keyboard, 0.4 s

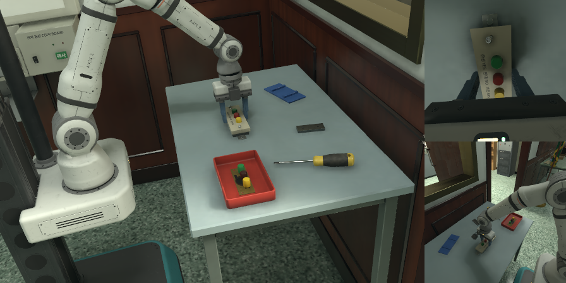R -3 627 1182, 0 100 1, 99 -1 17, 57. Base. Camera 1414, -6 51 86, 99 12 0

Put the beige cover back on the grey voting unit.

> f3 x5
